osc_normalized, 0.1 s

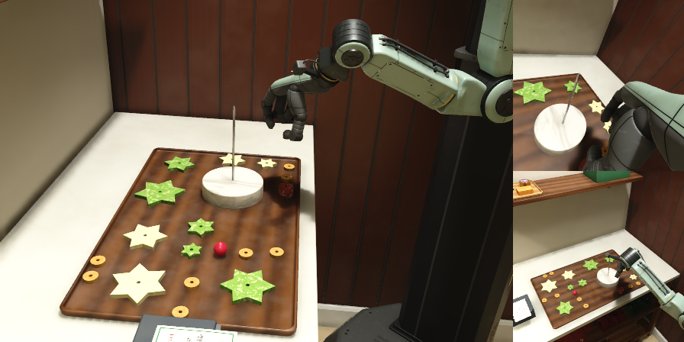R 346 -296 163, 20 -6 -98, -26 -96 0, 28, tips 22 24 129, 22 89 130, 8 53 90, -13 48 80. Base. Camera 1125 385 624, -64 -61 -47, -70 71 4

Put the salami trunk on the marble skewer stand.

[-0.004, 0.017, -0.042, -0.008, -0.009, -0.115, 0.51, 0.000, 0.000, 0.000, 0.000, 0.000, 0.000, 0.000, 0.000, 0.000, 0.000, 0.000, 0.000, 0.000, 0.000, 0.000]
